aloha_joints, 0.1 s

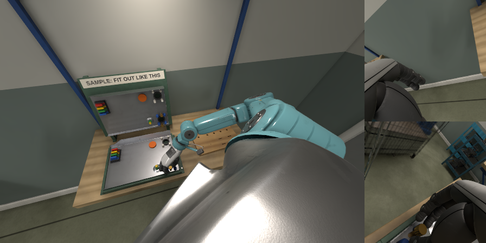R joints 18 68 -54 121 73 -39 -38, 286 -214 56, 2 2 -100, 25 97 2, 23, tips 15 28 124, 24 66 125, 7 66 125. L joints 11 65 -5 144 49 -88 49, 362 302 255, 0 0 -100, -100 0 0, 96, tips 15 12 123, 21 -106 124, 4 -106 125. Torso joints 435. Base. Head -50 46. Camera 84 -62 633, 45 -53 -72, -76 -65 0
[0.188, 1.139, -0.089, 2.512, 0.849, -1.543, 0.858, 1.00, 0.015, 0.012, 0.123, 0.021, -0.106, 0.124, 0.004, -0.106, 0.125, 0.310, 1.179, -0.938, 2.115, 1.276, -0.686, -0.662, 0.24, 0.015, 0.028, 0.124, 0.024, 0.066, 0.125, 0.007, 0.066, 0.125, 0.435, 0.000, 0.000, 0.000, -0.869, 0.804]

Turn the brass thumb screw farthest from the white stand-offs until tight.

[0.187, 1.139, -0.088, 2.511, 0.850, -1.542, 0.857, 1.00, 0.015, 0.012, 0.123, 0.021, -0.106, 0.124, 0.004, -0.106, 0.125, 0.478, 1.079, -0.993, 1.971, 1.576, -0.983, -1.225, 0.24, 0.015, 0.028, 0.124, 0.024, 0.065, 0.125, 0.007, 0.066, 0.125, 0.435, 0.000, 0.000, 0.000, -0.869, 0.804]
